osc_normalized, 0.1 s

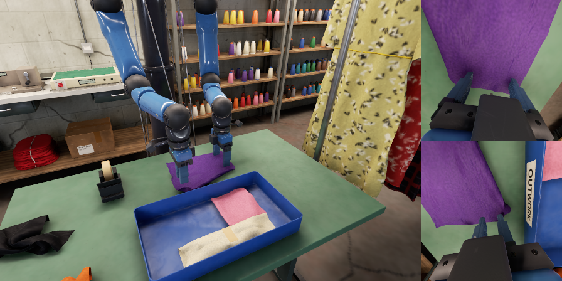R 608 -114 53, 0 0 -100, 100 1 0, 27. L 507 88 13, 0 0 -100, -100 0 0, 82. Base. Camera 1226 -285 548, -79 36 -49, 42 91 -1

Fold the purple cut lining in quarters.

[0.000, 0.029, 0.012, 0.000, 0.000, 0.000, 0.54, 0.000, 0.000, 0.000, 0.000, 0.000, 0.000, -0.74, 0.000, 0.000, 0.000]
